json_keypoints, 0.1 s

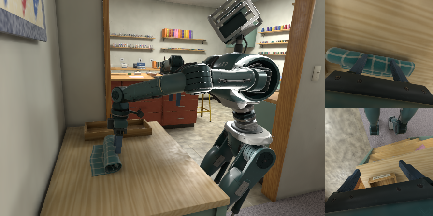R 308 -103 1005, -1 0 -100, -17 99 0, 110. L 582 211 886, 9 3 -100, -18 98 1, 64. Base. Camera 503 987 1245, -12 -96 -25, -99 11 4
{"right": {"points": [309.2, -103.1, 1125.2, 319.3, -166.9, 1005.1, 297.4, -38.9, 1005.4]}, "left": {"points": [571.3, 207.2, 1005.6, 574.3, 252.3, 886.7, 589.8, 169.4, 885.6]}, "base": [0.0, 0.0, 0.000]}

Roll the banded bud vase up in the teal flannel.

{"right": {"points": [309.5, -103.2, 1124.9, 319.5, -167.1, 1004.7, 297.6, -39.1, 1005.0]}, "left": {"points": [583.7, 208.6, 1009.7, 593.1, 255.4, 891.8, 608.6, 172.5, 890.4]}, "base": [0.0, 0.2, 0.000]}
